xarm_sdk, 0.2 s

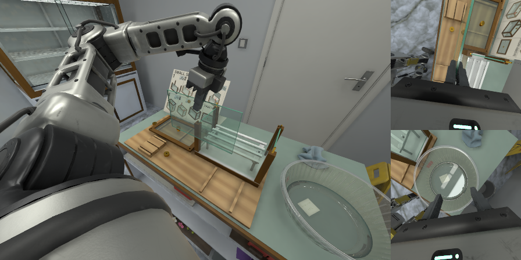R 553 -152 271, 16 26 -95, 86 -51 0, 67. L 357 333 312, -6 29 -96, 98 21 0, 4. Base. Head 47 39. Camera 98 64 514, 53 57 -63, 74 -68 0
right.set_servo_cartesian([552.7, -152.4, 270.6, -180.0, -17.9, 59.1])
right.set_gripper_position(521)
left.set_servo_cartesian([357.0, 333.4, 311.8, -179.9, -17.1, 102.3])
left.set_gripper_position(30)
base.move(0.0, 0.0, 0.0)
head.move(47.4, 38.7)

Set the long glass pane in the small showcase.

right.set_servo_cartesian([552.3, -152.7, 270.4, -180.0, -17.9, 59.1])
left.set_servo_cartesian([371.4, 307.9, 353.8, -180.3, -17.0, 102.3])
left.set_gripper_position(0)
head.move(47.3, 38.8)
